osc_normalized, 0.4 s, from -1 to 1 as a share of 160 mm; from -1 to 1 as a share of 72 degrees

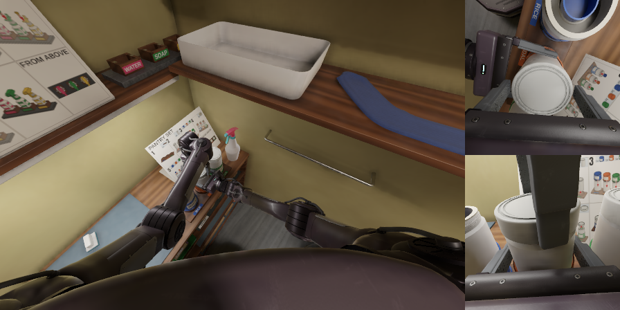R 564 114 914, 58 78 -22, 80 -60 0, 88. L 563 113 980, 0 0 -100, 41 91 0, 101. Base. Head -7 53. Camera 130 -9 1650, 60 -7 -80, -12 -99 0

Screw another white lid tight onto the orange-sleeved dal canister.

[0.000, 0.000, 0.000, 0.000, 0.000, 0.000, -0.41, -0.003, 0.001, 0.001, -0.001, 0.001, 0.004, -0.12, 0.000, 0.000, 0.000, 0.000, 0.000]
